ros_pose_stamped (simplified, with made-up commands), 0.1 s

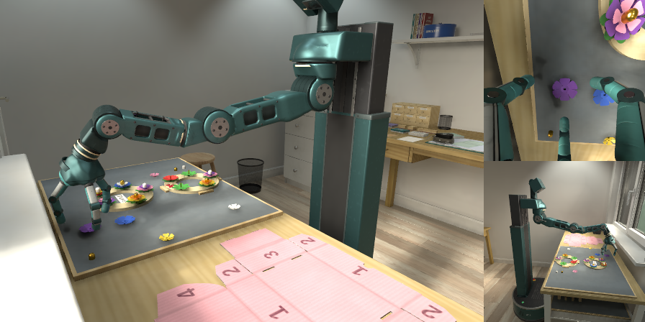R 736 -106 51, 0 0 -100, -89 45 0, 97, tips 0 -62 152, 48 27 153, -47 27 152. Base. Camera 892 741 416, -57 -77 -28, -81 59 0
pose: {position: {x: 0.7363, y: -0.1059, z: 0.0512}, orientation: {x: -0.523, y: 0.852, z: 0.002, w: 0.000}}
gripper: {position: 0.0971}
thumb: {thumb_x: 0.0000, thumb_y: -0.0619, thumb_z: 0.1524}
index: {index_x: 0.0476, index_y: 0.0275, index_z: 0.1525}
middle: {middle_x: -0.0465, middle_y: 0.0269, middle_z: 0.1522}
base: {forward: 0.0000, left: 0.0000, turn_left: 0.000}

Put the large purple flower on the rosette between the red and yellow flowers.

pose: {position: {x: 0.7361, y: -0.1058, z: 0.0509}, orientation: {x: -0.523, y: 0.852, z: 0.002, w: 0.000}}
gripper: {position: 0.0790}
thumb: {thumb_x: 0.0000, thumb_y: -0.0539, thumb_z: 0.1524}
index: {index_x: 0.0377, index_y: 0.0215, index_z: 0.1505}
middle: {middle_x: -0.0361, middle_y: 0.0209, middle_z: 0.1488}
